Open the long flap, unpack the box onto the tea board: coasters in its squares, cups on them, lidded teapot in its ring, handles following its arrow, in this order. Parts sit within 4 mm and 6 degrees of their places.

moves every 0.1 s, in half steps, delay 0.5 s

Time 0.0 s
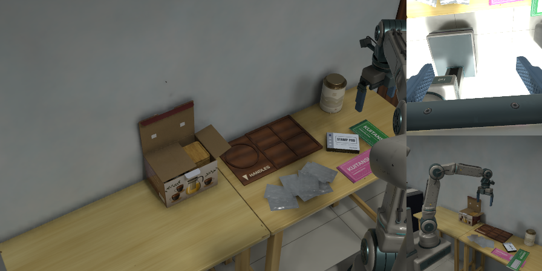C545 R614760537500600499587500549110e604698450

hold
B505500500
B518500499
B535500498
B547500497
B552500496
B548500496
B536500497
B518500498
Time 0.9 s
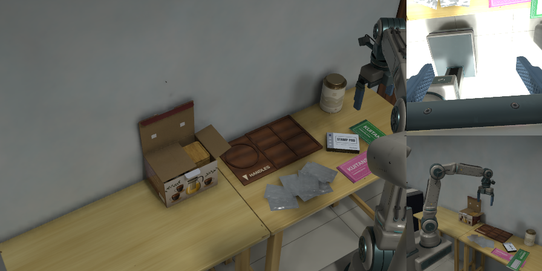C545 R611760542500600500587500549110e601698456

hold
hold
hold
hold
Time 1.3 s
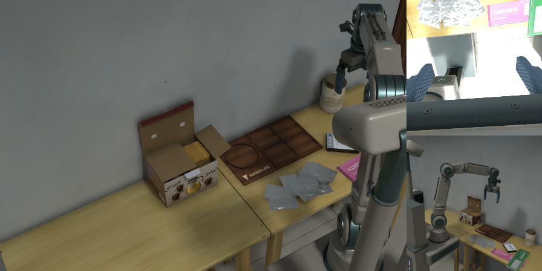C545 R601761561500600499588500548110e592698473

hold
hold
R492506500500504500500
R480514498500510500500
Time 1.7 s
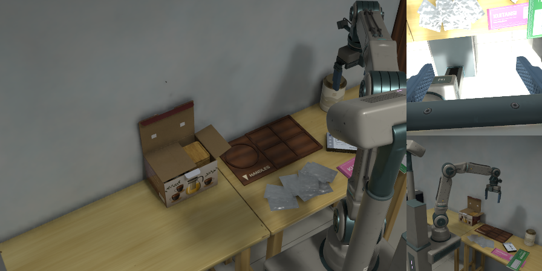C545 R602760561500600500588500548110e591698474

R462528495499518502500
R445538495499524502500
R431552495497532503500
R419560493497538503500
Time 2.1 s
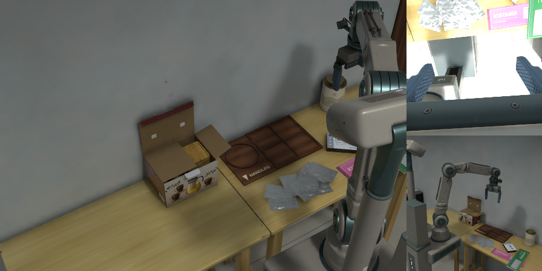C545 R601761561500600500588500547110e591698474

R415564492497540503500
R413562490496540505500
R413562490494540507500
R415562492493540508500
